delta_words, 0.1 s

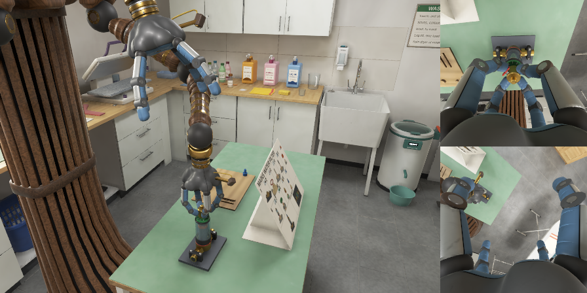R -102 200 678, 31 94 -15, -50 3 -87, 195, tips 0 -110 179, 109 0 179, 0 109 179, -109 0 179. L -65 656 860, -1 100 0, 34 0 -94, 24, tips 0 22 178, 29 0 178, 0 -22 178, -22 1 179. Base. Camera 847, 0 43 90, 100 0 0

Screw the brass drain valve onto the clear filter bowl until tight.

R away 1 tipaway 0t500500500i500500500m500500500r500500500 L right 2 up 1 away 2 ccw 1 open 1t500500500i501500500m500499500r499500500 B500500500
